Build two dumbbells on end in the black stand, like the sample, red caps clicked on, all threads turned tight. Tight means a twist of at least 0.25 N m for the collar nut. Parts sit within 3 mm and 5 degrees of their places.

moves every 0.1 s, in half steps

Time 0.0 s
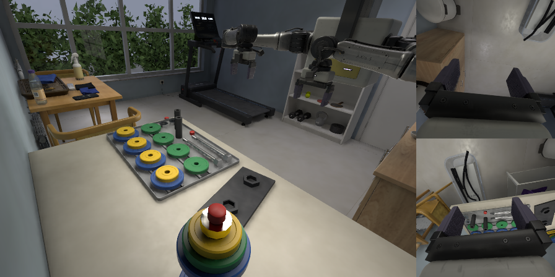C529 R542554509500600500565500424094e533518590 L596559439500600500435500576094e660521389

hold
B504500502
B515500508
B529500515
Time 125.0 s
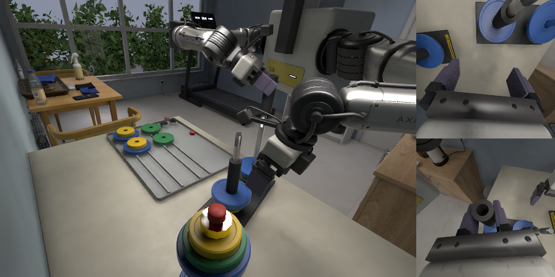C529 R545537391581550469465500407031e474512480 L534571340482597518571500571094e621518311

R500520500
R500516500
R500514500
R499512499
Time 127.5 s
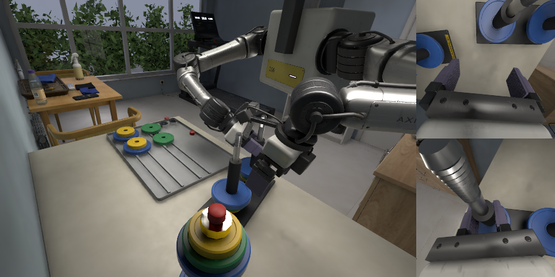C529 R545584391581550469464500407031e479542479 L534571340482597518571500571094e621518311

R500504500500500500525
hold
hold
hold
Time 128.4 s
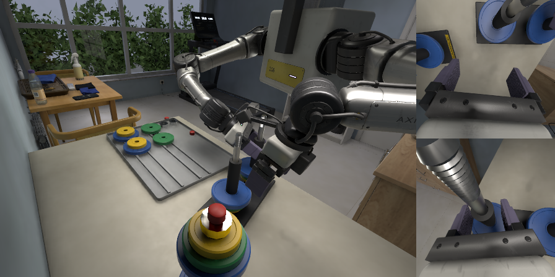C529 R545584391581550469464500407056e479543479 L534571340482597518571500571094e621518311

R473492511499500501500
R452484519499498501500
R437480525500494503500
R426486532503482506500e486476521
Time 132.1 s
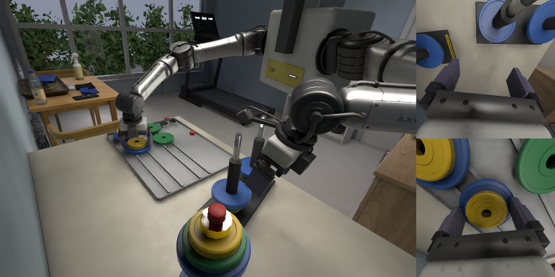C529 R432612438497598517599500516090e472534494 L534571340482597518571500571094e621518311

hold
R500502500499500501460
R500502500499500501460
R500502500500500500460
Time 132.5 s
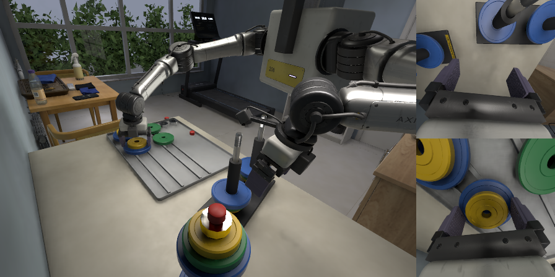C529 R432612438497599516599500516090e472534495 L534571340482597518571500571094e621518311

hold
R499502501501500501460
R499502501500500500460
R499502501500500500490
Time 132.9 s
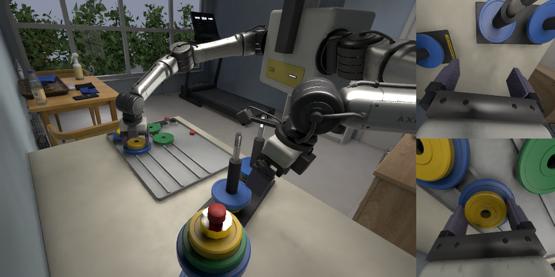C529 R432612438497599516599500516075e472534495 L534571340482597518571500571094e621518311

R499500501501500501490
R500500500501500501490
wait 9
R500488500
R500472500
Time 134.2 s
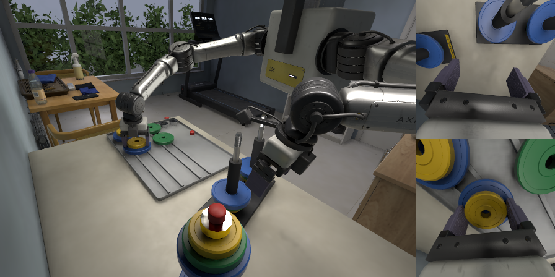C529 R432611438497598517599500516075e472534495 L534571340482597518571500571094e621518311

R502452496500496500500e491464508
R506440489500492500500e491458508
R520448471500484500500e496468496
R536468451500476500500e502480479
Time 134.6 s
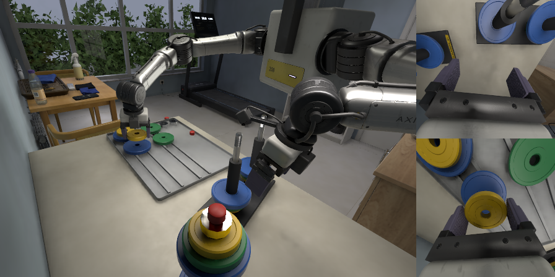C529 R435601434495599517597500525075e470527496 L534571340482597519571500571094e621518311

R556492430500466500500e507494461
R566510418500460500500e514504447
R568520417500460500500e518512437
R559522422500462500500e521516437
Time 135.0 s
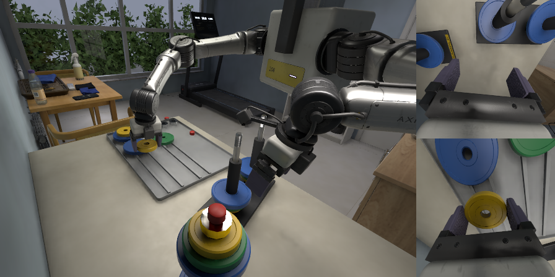C529 R449604417491598515586500551075e473527485 L534571340482597518571500571094e621518311

R545528440499470499500e519520447
R533530456500480500500
R519528477500488500500
R508520490
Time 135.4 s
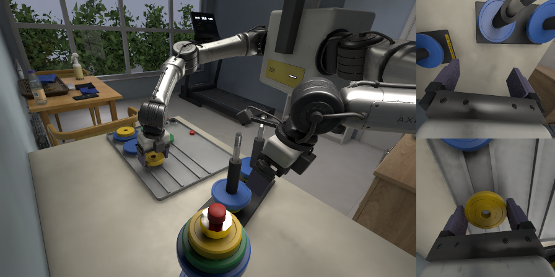C529 R456611409489599513578500563075e477532476 L534571340482597518571500571094e621518311

R501510499
hold
hold
hold
R497496500
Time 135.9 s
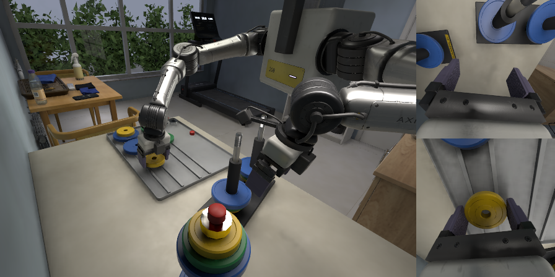C529 R456612409489599513578500563075e478533476 L534571340482597518571500571094e621518311

hold
R499504499501500501500
R500514497503498503500
R500516497
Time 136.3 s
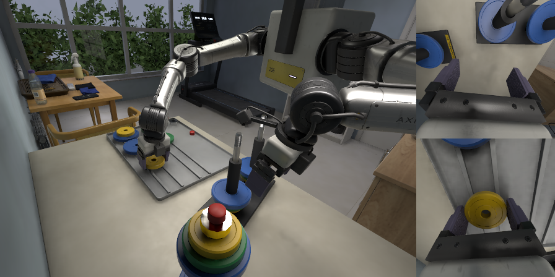C529 R456614409488598514577500564075e478534475 L534571340482597518571500571094e621518311

R499514499
R497510500
R500510500500500500514
hold
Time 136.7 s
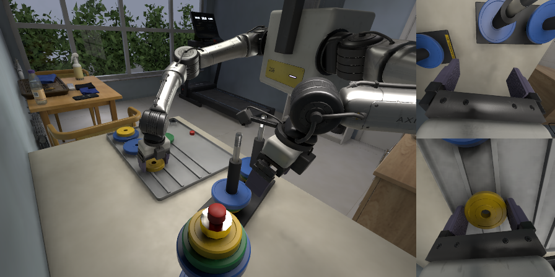C529 R455616409488598514577500564077e479536474 L534571340482597518571500571094e621518311

hold
hold
hold
hold
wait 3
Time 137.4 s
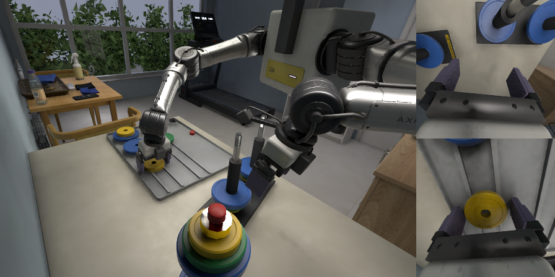C529 R456617409488598514577500564089e479536474 L534571340482597518571500571094e621518311

Re500498500 Le499490499
hold
hold
Re500502500 Le499490499
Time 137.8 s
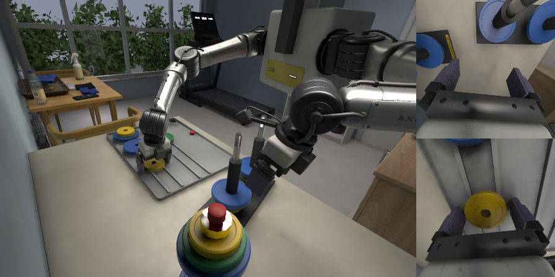C529 R456617409488598514577500564089e479536474 L534571340482597518571500571094e621517311

hold
hold
Re500502500 Le499490499
hold
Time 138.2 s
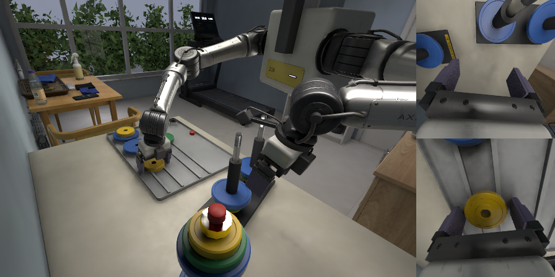C529 R456617409488598514577500564089e479536474 L534571340482597518571500571094e620515311

hold
Re499500499 Le497490500
hold
Le499488501
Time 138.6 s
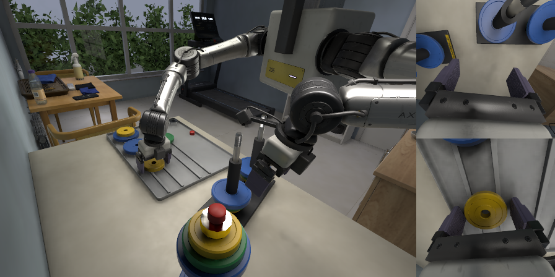C529 R456617409488598514577500564089e479536474 L534571340482597518571500571094e620513311

hold
Re500500500 Le497486500
hold
Re499500501 Le497482500
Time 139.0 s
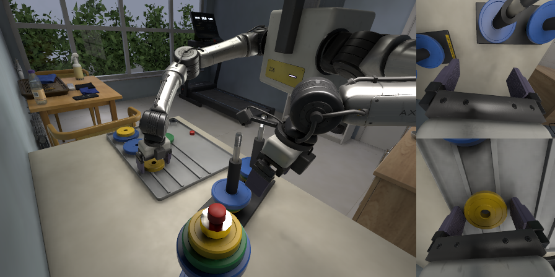C529 R456617409488598514577500564089e479536474 L534571340482597519571500571094e620511310

hold
hold
hold
hold
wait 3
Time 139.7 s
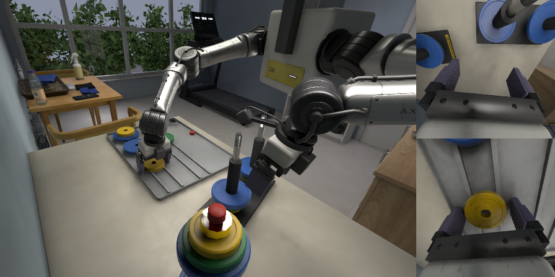C529 R456617409488598514577500564089e479536474 L534571340482597518571500571094e619509311

Le501508499
hold
Le504512499
hold
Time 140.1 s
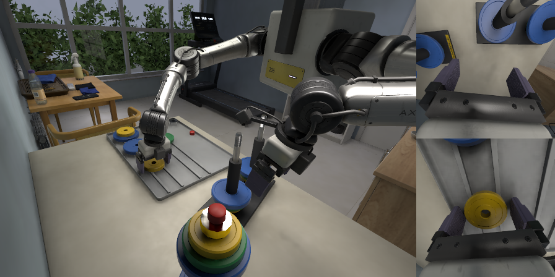C529 R456617409488598514577500564089e479536474 L534571340482597518571500571094e620511310

hold
hold
hold
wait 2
Le501508499
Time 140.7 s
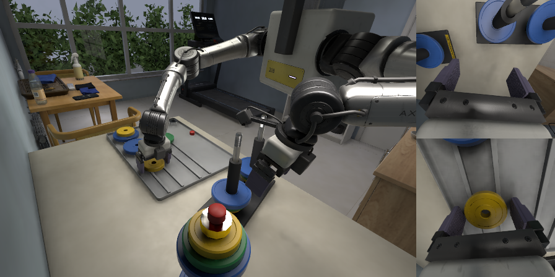C529 R456617409488598514577500564089e479536474 L534571340482597518571500571094e620512311

hold
Re501500501 Le503514500
hold
hold
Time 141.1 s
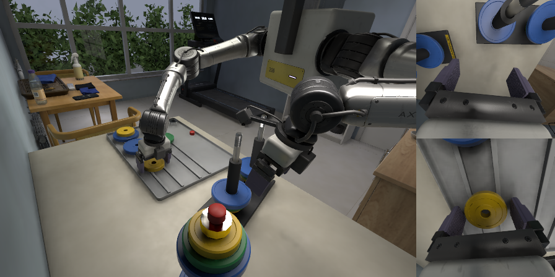C529 R456616409488598514577500563089e479537474 L534571340482597519571499571094e620514311

Re500502500 Le503512500
hold
hold
Re500500500 Le501508501
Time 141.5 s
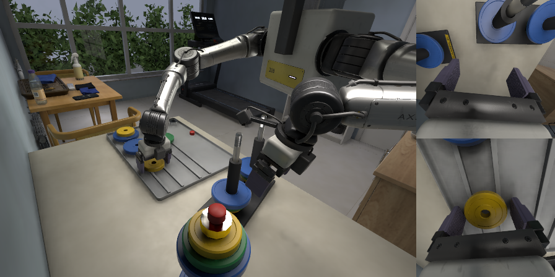C529 R456617409488598514577500564089e479537474 L534571340482597518571500571094e621515311

hold
hold
Re500500500 Le501508501
hold
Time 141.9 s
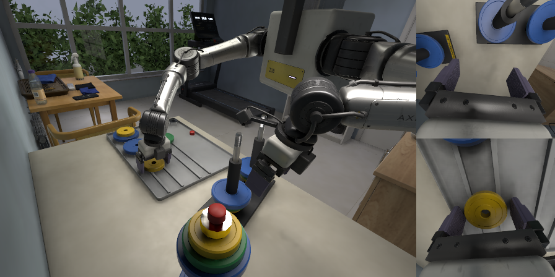C529 R456617409488598514577500564089e479537474 L534571340482597518571500571094e621517311

hold
hold
hold
R501494499 L500488503503506503500
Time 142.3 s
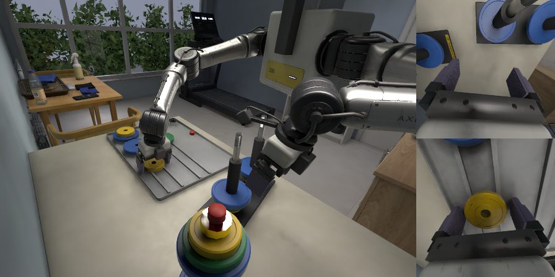C529 R456616409488598514577500564089e479537474 L534571340482597519571500570094e621517311

R501484499 L497474508507512507500
R502470496 L490456522514522512500
R503460494 L480442543520532517500
R501456499499500499500 L460438566526538517500
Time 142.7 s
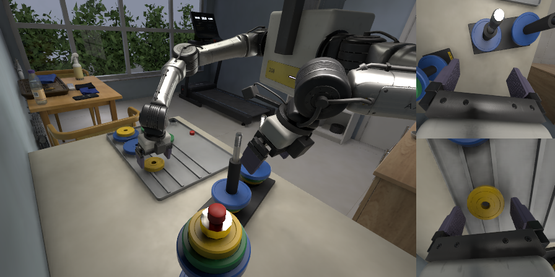C529 R456609408488598514577500564089e478533475 L531561347477591534583500555094e621516311

R494456505e488468514 L444444587528542515500
R484462518497500497500e485470522 L429458600525538512500
R476468527495500494504 L420472603519532509500
R468480542490500492500 L416488601514524506500
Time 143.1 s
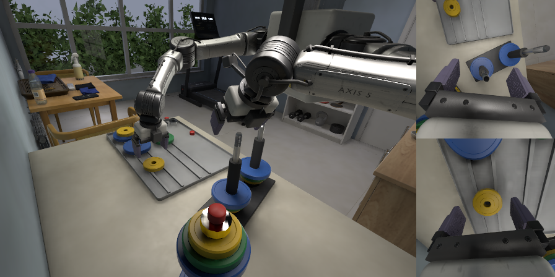C529 R453602412491599511577500564089e475528480 L515552368482582554595500531094e601517309

R459486553489500491500 L415500597508518503500
R452496560489500491500 L412510594504512502500
R449502563488500490500 L410516591500508500500e370510535
R449506566488502490500 L408526586496504498500e375506544
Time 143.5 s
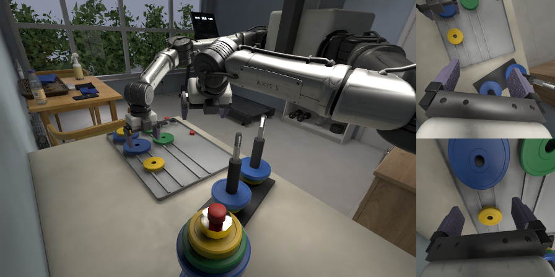C529 R442601425499600502577500563093e471528495 L496555388487581557597500522094e572521314

R446508565488502490500 L407532582493500498500e379502554
R449510566488500490500 L407540579490496498500
R449510563488500490500 L407546574487492498500
R453512559489500491500 L408556571485488498500
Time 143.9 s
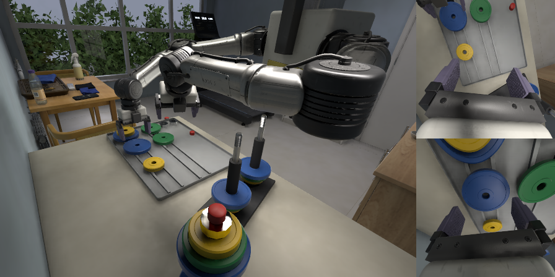C529 R431603439507600493578500563093e470531507 L475564406487585550597499525094e546522328

R459518553490500492500e501514531 L408562565483484496500
R467522541492500494500e502514517 L409568561479480495500e411506592
R475528531493500495500 L411576554478478493500e418506600
R485526519 L416584547478476493500
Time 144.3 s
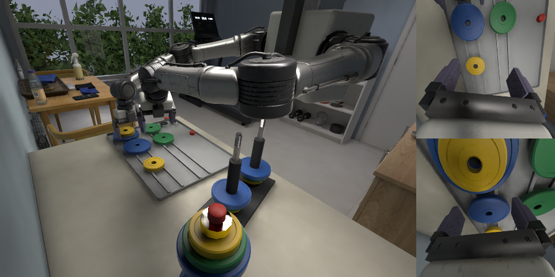C529 R424608448511599487577500563093e470535512 L456579419486592536592499539094e527525348

R492522510 L424594542476472492500
R497516503 L438600533478470490500
R499510501500500500500 L449602522481472491500
R500504500 L466592510485476492500
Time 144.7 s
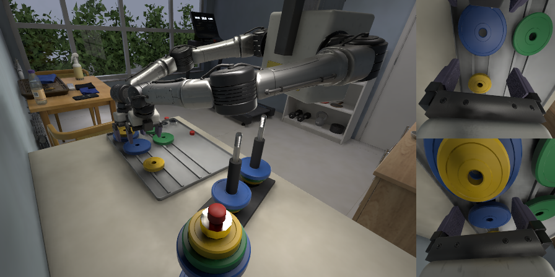C529 R423611449511599487577500563093e471538511 L443600427488597519583499556094e515534372

L481578503489480494500e489534565
L493556495492486497500
L499534493496492498500
L500516494
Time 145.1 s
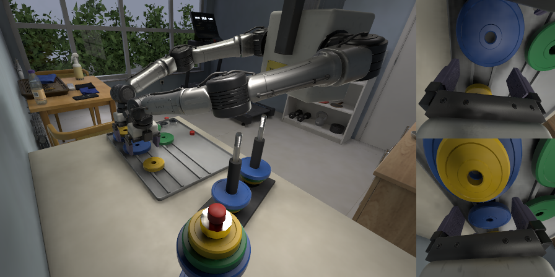C529 R423611449511599487577500563093e471538511 L442611427489598514578499563094e514539382

hold
hold
hold
R500506497 L499506496499500501500
R500512497499500499500 L499512496497498500500
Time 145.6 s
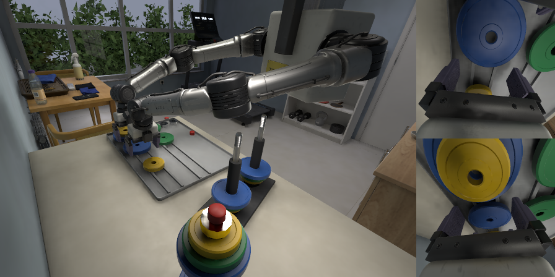C529 R423612448511599487578500563093e471538511 L442611426489598514578500563094e514540382

R501518499 L500518497
R501520501 L500520500500500500500
R500516500 L500516500
R499510499 L500510500
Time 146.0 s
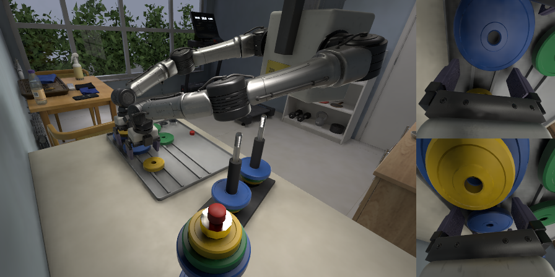C529 R424615448512598486577500563093e471540509 L442615426489599513577500564094e514542384

hold
R500502500 L500502500
R500500500500500500486 L500500500500500500486
hold
R500500500 L500500500
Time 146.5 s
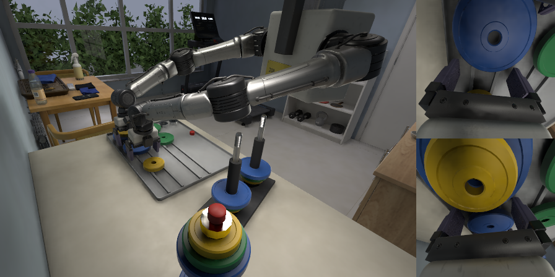C529 R424616448511598486577500563093e472541509 L442616426489599513577500564094e515543384

hold
hold
hold
R501500499
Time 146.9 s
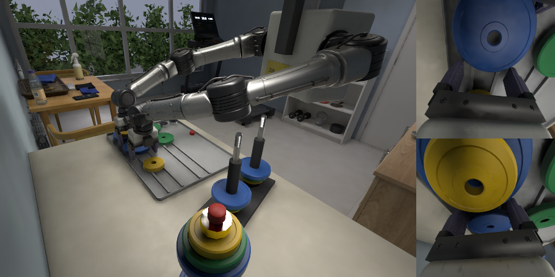C529 R424616448511598486577500563079e472541509 L442616426489599513577500564080e515543384

R503500494 L496500504
R509500489 L492500510
R512500484 L489500515
R515500481 L487500515
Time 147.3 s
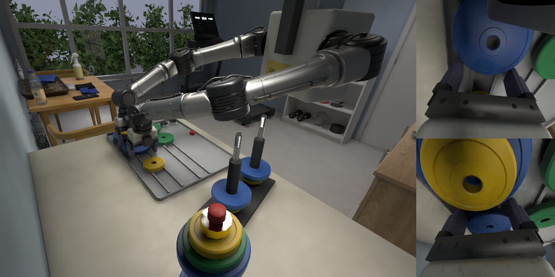C529 R424616448511599487578500563081e472541509 L441616427490599512577500563081e514543386

R517500480
L489498515
L489498515
hold
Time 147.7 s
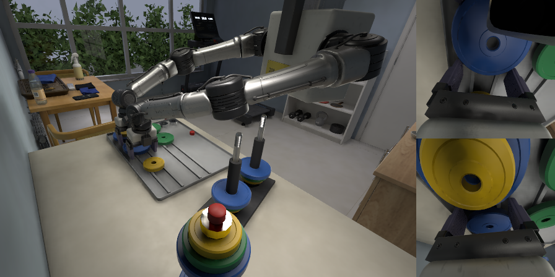C529 R424616448510599488578500562081e471540509 L440616427491599512578500563082e514543388

R515498478 L489496515
R515486478 L489484515
R517468477 L489468515
R521442473e492462512 L492436510
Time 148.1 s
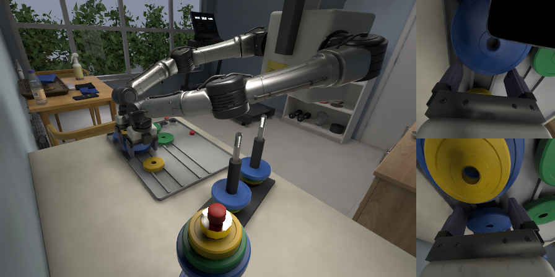C529 R425612447509599488578500562082e471539510 L441613427491599511578500563082e514542387

R528422466 L501414501
R546416450 L519406485e506436421
R565420435 L538412471e517436406
R580428424 L553420460e529442401
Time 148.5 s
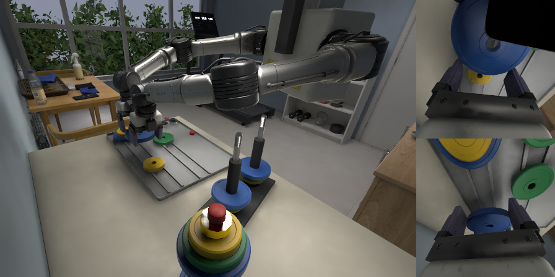C529 R433595440509599488578500562082e469528513 L449596420491599510577501563082e515530370

R583436422 L557428456
R584440420 L557432456
R586442419 L559434455
R587442418 L560434453
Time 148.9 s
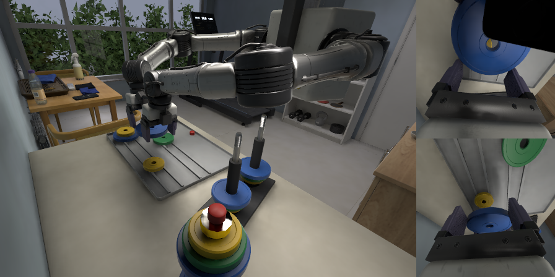C529 R448583427510599489578499562082e468521509 L464584407491599510577501564082e525521350

R587442418e501470456 L560434453e557456426
R586442419e502464452 L559434455
R586440419 L559436455
R587440420 L559436455507502505497
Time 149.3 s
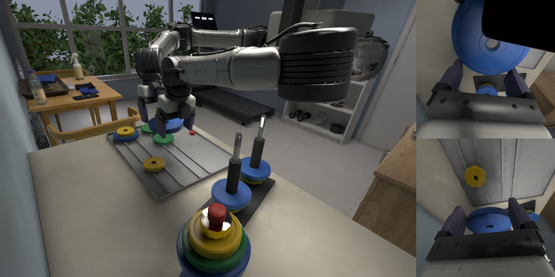C529 R463572414510599489578499562082e469514500 L479572393491599510577501564082e539512334

R589440419 L562436455
R587440420 L562436455
R587440420 L560438453e579474453
R587440420 L560438453e583474457
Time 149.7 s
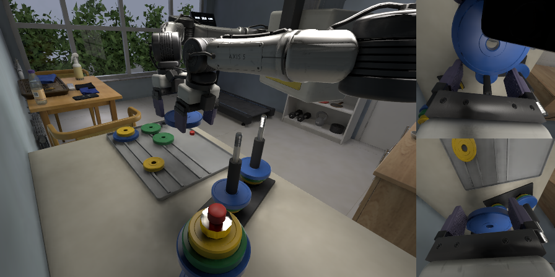C529 R478560400510599489578499562082e471508488 L495560380491599510577501564083e556507321

R589440419 L560438453e588476460
R589444419 L560440453
R589444419e534468428 L562442452
R592448416e540470425 L564448452
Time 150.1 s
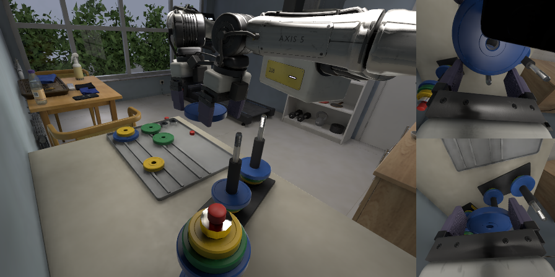C529 R494549387510599490578499562082e477501474 L510549366490599510577501564083e577503313

R592454416e545476424 L565456449
R590472421 L562474455
R583488427 L554490461
R568512441 L539514475
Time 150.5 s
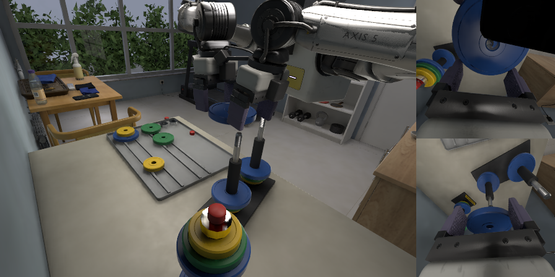C529 R508546374509599490578499563083e486498460 L525546354490599510577501564083e598505309

R550530454 L523532487
R535534468 L507534502
R525522477492500497500 L495522510
R518510481 L491510514
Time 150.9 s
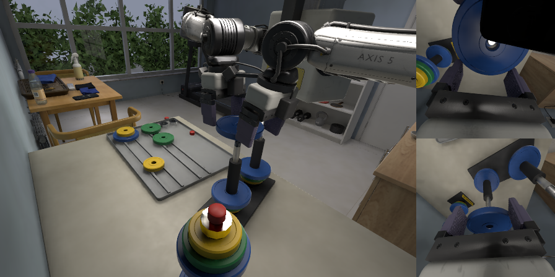C529 R512553371509599490578499563083e489502456 L528553351490599510577501564083e605509309

hold
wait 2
R519494482 L491494517
R521494484 L494496517
R521500484 L494502517
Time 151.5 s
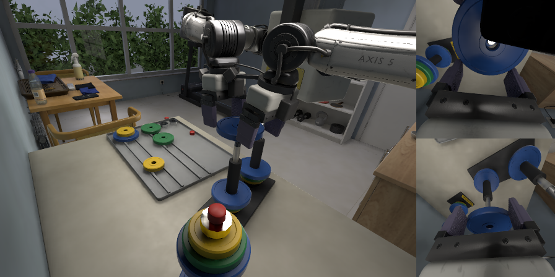C529 R512553371509599490578499563083e489502455 L528553351490599510577501564083e605509309

R519506482 L491508517
R518508484 L489508515
R516506482 L489506515
R516504482 L489504515
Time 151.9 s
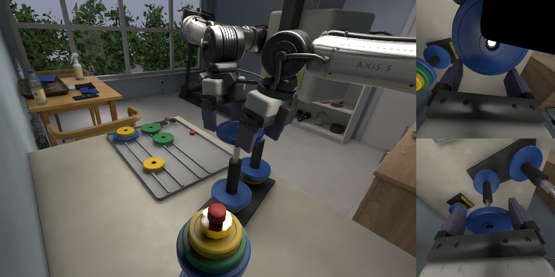C529 R512556371509599490578499563083e488504455 L529556351490599510577501564083e606510309

R518502481e506500492 L489502515
hold
L491496517
hold
hold
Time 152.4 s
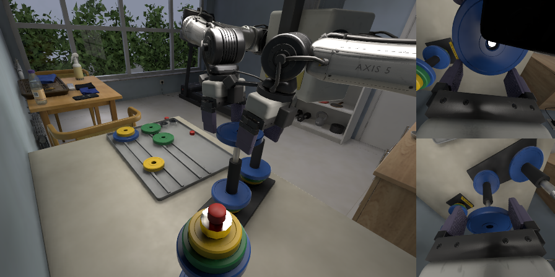C529 R512557371509599490578499563083e489504455 L529556351490599510577501564083e606510309

R518510484 L489512515
R516528482 L489532515
R518552484 L491554517
R518564484 L491566517
